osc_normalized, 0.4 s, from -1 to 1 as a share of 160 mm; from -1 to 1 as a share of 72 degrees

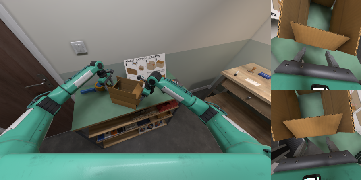R 579 -57 127, 10 29 -95, 94 -35 0, 70. L 671 213 128, -11 -30 -95, -95 33 0, 70. Base. Head 0 48. Camera 136 1 691, 67 0 -75, 0 -100 0

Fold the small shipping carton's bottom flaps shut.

[0.015, 0.046, -0.010, 0.000, 0.000, 0.000, -0.28, -0.016, -0.042, -0.006, 0.000, -0.002, 0.003, -0.28, 0.000, 0.000, 0.000, 0.000, 0.000]
